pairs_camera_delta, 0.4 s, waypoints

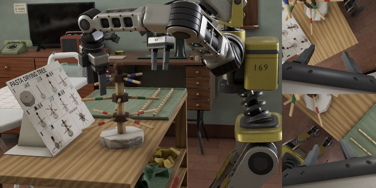R 75 -107 1879, -5 100 0, -60 -3 80, 60. L -137 -27 1450, 3 88 48, 50 41 -77, 80. Base. Camera 1391, -4 -97 -24

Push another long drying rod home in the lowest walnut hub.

done
